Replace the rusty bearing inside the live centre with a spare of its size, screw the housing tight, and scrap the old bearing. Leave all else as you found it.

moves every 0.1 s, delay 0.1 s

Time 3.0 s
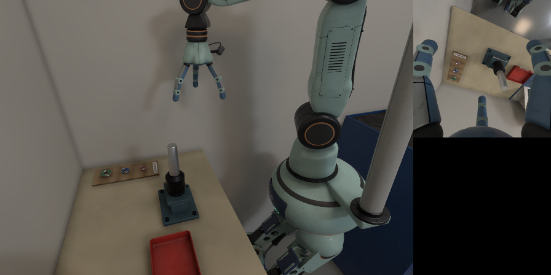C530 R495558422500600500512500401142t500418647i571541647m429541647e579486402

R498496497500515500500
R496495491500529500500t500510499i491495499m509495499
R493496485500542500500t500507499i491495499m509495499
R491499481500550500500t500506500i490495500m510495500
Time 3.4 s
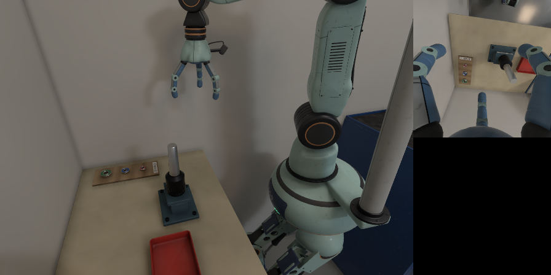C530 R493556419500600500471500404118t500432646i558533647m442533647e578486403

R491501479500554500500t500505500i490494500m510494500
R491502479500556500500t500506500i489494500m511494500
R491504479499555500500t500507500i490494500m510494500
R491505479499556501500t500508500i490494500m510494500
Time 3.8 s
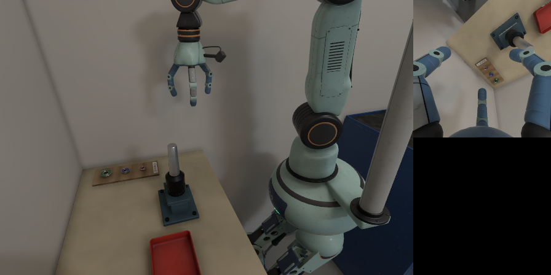C530 R489557410500600501411501455093t500440646i545526647m455526647e575486404

R491506480500556501500t500509500i490494495m510494495
R491507480500556500500t500509500i490494492m510494492
R491507480499556500500t500509500i488493487m512493487
R491507480499556501500t500511495i495497494m504497494
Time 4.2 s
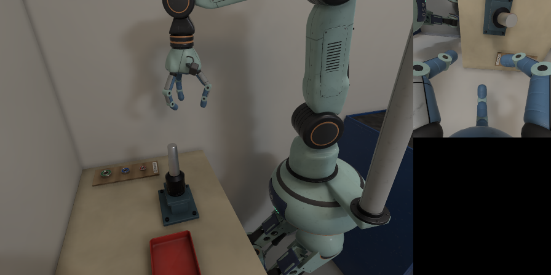C530 R485560401500600501407500536065t500451647i531518638m469518638e571487404

R492508481500556501500t500512492i496498494m504498494
R492510481500556500500t500512489i498499497m502499497
R491510481499556500500t500510493i498499499m502499499
R492511481499556501500t500509499i492495496m508495496
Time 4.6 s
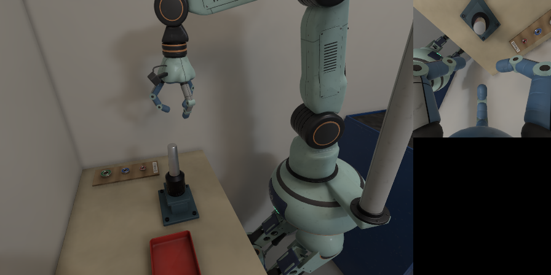C530 R481564393501600500465500594048t500467636i527516633m473516633e566488403

R492512482500555501500t500499500i500500499m501500500
R493514484500555500500t500500497i501501500
R493515485500556500500t500500498i498499499m502499499
R494516487500553501500t500501497i502501501m498501500
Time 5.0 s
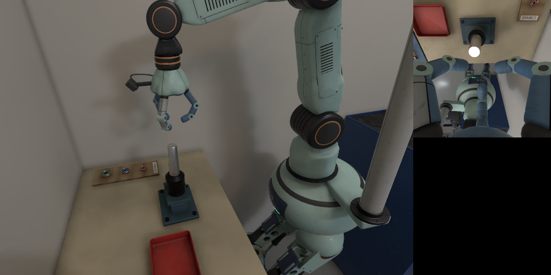C530 R478570386501600500545499589043t500469634i525515632m475515632e561489401

R496516490500547501500
R498512495499535500500
R500508498499522500500
R500504500500511500500
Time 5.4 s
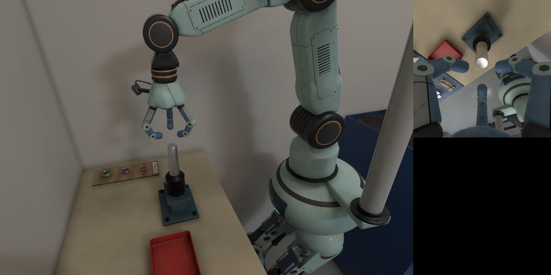C530 R477575383500600500584500554045t500469632i527516633m474516632e558490401

hold
hold
R501506499500502501500t500503500i496497500m504498500
R501515499500504501500
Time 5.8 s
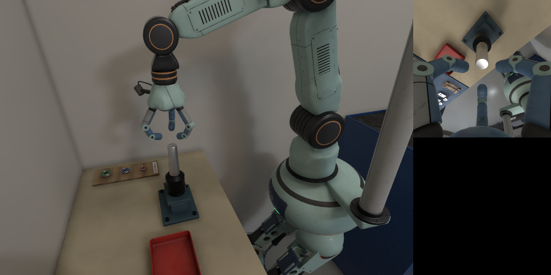C530 R477576383500600500587500549044t500470632i526515633m474515632e558490401

R501528500500504500500i496498500m504498500
R501538500500504500500t500502499i498499499m501499499
R501542500t500506498i494497497m505497497
R501539500t500501500i498499499m502499500
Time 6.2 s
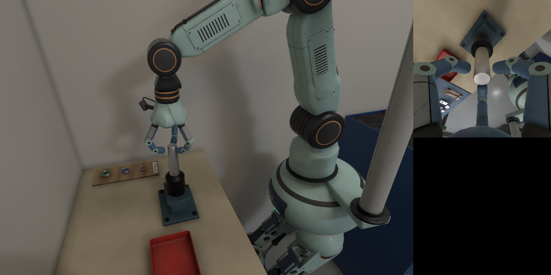C530 R477591383500600500589500545035t500474632i522512632m478513631e553492400

R501529500t500503499i494497498m505497498
R500519500t500500501i499500501m500500501
R500509500t500503499i496498499m503498499
R500503500t500499501i504502502m497501502
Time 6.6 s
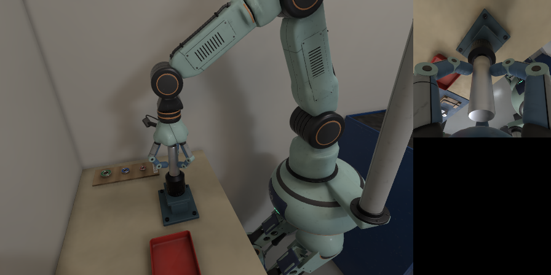C530 R477600383500600500589500545029t500476632i518511631m481511631e550493399

Ri505502502m497501502
Ri505503502m496502502
Rt500505501i497498501m503498501
Ri491495500m508495500
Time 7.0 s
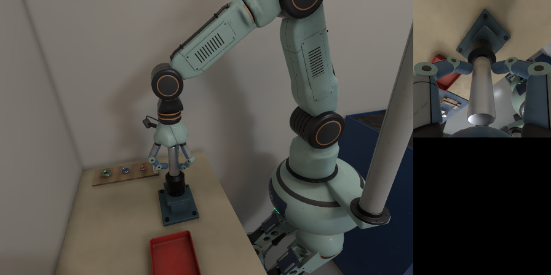C530 R477601383500600500589500545033t500476632i522513633m478512633e550493399

Rt500505500i495497500m505498500
Rt500499500m500500499
Rt500505497i493496495m507496495
Rt500510493i486492489m515492489
R500500500500499500500m515491490
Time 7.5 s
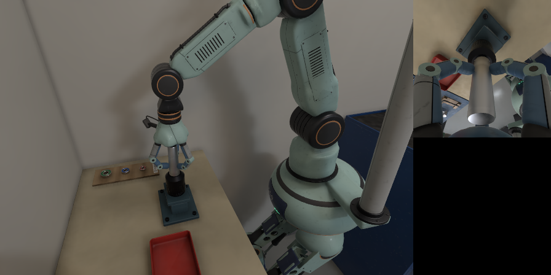C530 R477601383500600500589500545025t500479633i517510633m482510633e550493399

R500499500500496500500i488493491m513492491
R500499500500492500500t500509495m513492492
R500499500500489500500i487492491m514492491
R500499500500487500500t500511493i486491489m516492489
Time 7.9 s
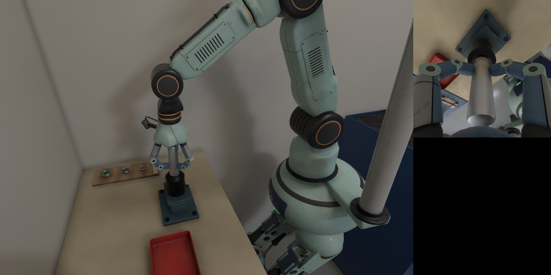C530 R477601383500600500585500552024t500480632i516510632m481509632e550493399

R500499500500486500500t500512492i485489488m519492487
R501499499500486500500t500513491m521492486
R501499499500485500500t500513492i486487488
R501499500500483500500m521494486
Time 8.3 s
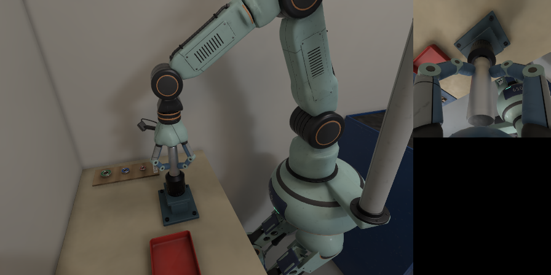C530 R477601383500600500572501570024t500480632i514513632m480507632e550493399

R501499500500482500500
R501499500501480500500i488484487m523496486
R501500500500477500500
R501500500500474500500
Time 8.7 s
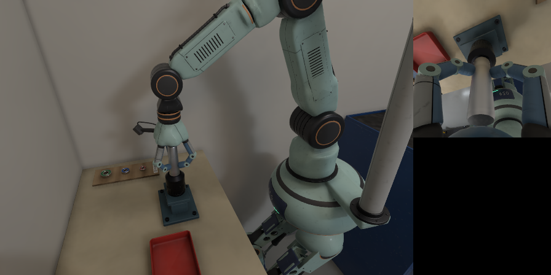C530 R477601383500600500553500585024t500480632i514513632m480506632e549493399

R501499500500469500500i487483487m523497486
R500499500500463500500
R499500501500453500500
R499500501500445500500m518494487
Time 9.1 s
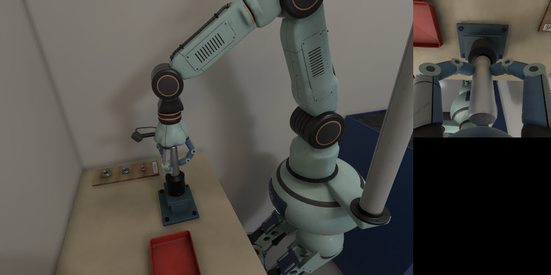C530 R478601382500600500505500600024t500480632i518511632m483509632e550493399

R499500500500441500500
R499500500500440500500
R499500500500441500500
R499500500500440500500
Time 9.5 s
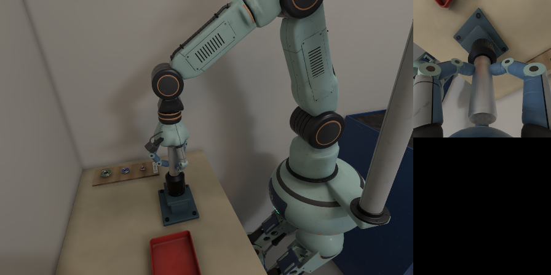C530 R478600383500600500427500568024t500480632i518510633m483509632e550493399

R499500500500440500500
R500500500500440500500
R500500499501440500500
R500500499501440500500
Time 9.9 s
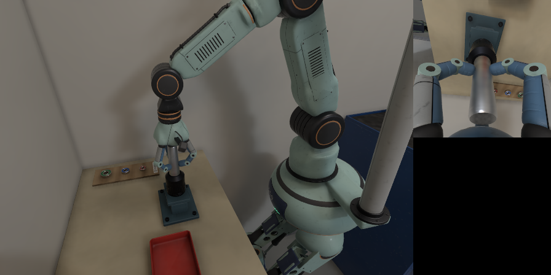C530 R477600383500600500401500486024t500480632i518510633m483509632e550493399

R500500500500440500500
R500500500500440500500
R501500500500440500500
R501500500500440500500
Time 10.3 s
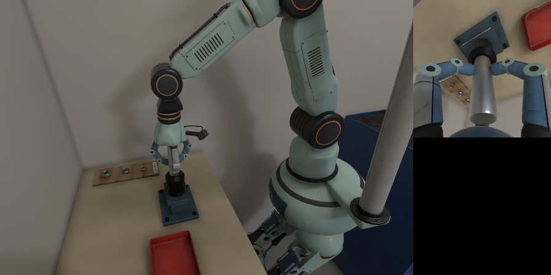C530 R477600383500600500449500414024t500480632i518511633m483509632e549493399

R501500500500440500500
R501500500501440500500i484484486m518495488
R501500501500440500500
R501500501500440500500
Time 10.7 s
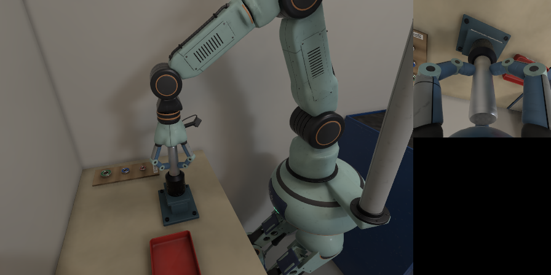C530 R477600382500600500536500407024t500480632i518510633m484509632e549493399

R501500501500440500500
R501500501500442500500
R501500502500448500500
R500500502500457501500
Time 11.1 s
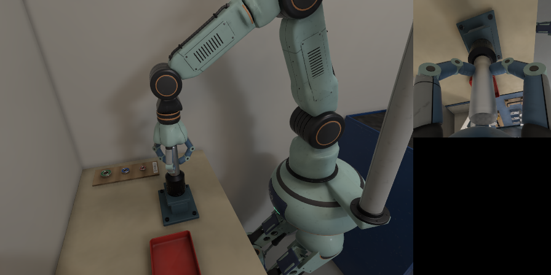C530 R477600382500600500594500467024t500480632i518510633m484509632e549493399

R500500502499475500500
R500500502499491500500
hold
hold
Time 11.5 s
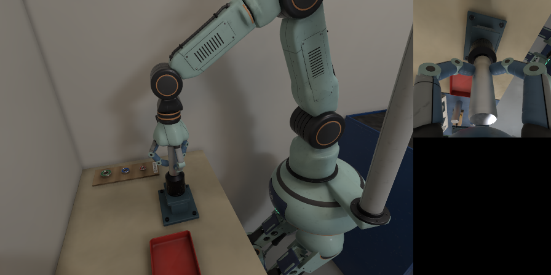C530 R477600382500600500600500498024t500480632i519510633m484510632e550493399

R500500502500503500500t500510494i486489490m514495491
R500500502500506500500t500503498i495496497m505498497
R500500502500513500500t500499500i501500500m499500500
R500500502500522500500t500497500i503502500m497501500
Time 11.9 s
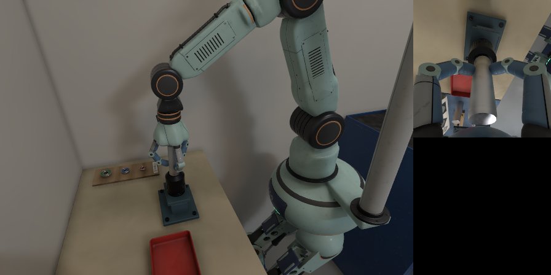C530 R477600382500600500600500492025t500479632i519509633m483510632e550493399

R500500501500537500500t500496500m497501500
R499500500500550500500
R499500500500555500500t500499500
R500500500500556500500
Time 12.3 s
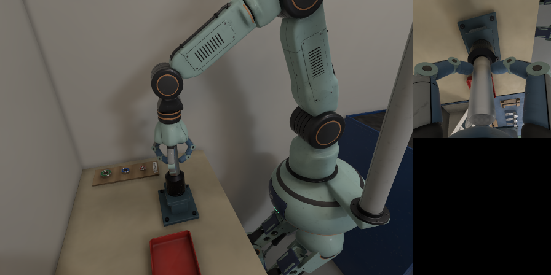C530 R477600383500600500578500438032t500475632i521511633m480512633e550493399

R500500500500557500500
R500500500500557500500m499501500
R500500500500557500500
R500500500500557500500i500501500
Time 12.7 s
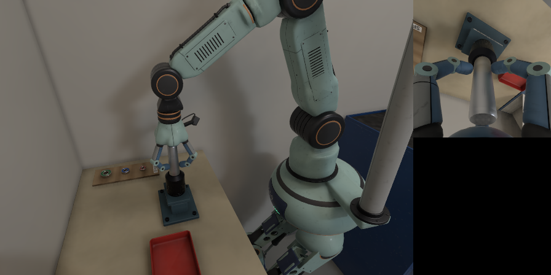C530 R477600383500600500504500400032t500476632i522511633m479512633e550493399

R500500500500556500500
R500500500500556500500
R500500500500556500500
R500500500500556500500
